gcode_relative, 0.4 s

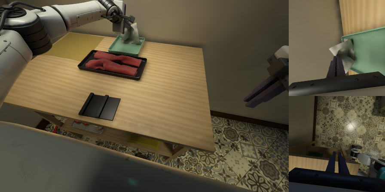R 430 -283 103, -1 0 -100, -100 -2 1, 11. L 839 299 121, 82 2 -57, -57 0 -82, 2. Base. Head 14 54. Camera 141 18 423, 56 14 -81, 25 -97 0

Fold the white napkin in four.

T2 G91 G1 X-23.1 Y-0.8 Z-12.4 A-0.1 B6.4 C0.0 S0.0
